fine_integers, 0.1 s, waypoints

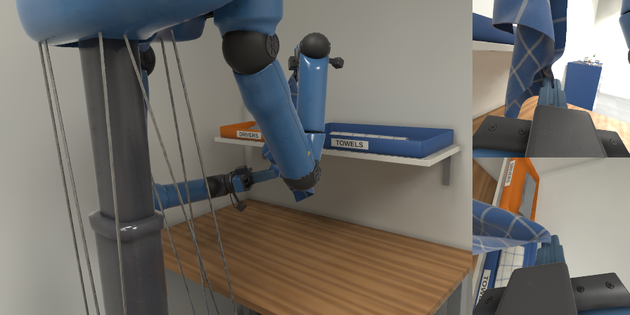R 510 -20 607, 65 71 -28, 19 20 96, 2. L 439 43 289, 47 -85 23, -86 -50 -9, 2. Camera -565 -806 623, 69 69 -20, 70 -71 -5
51009,-2014,60651,8128,20572,15539,191,43884,4349,28916,13317,-8700,17832,193

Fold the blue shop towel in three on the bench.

51224,-4597,57928,7985,20597,15697,0,45159,6324,29277,13653,-10182,18094,0
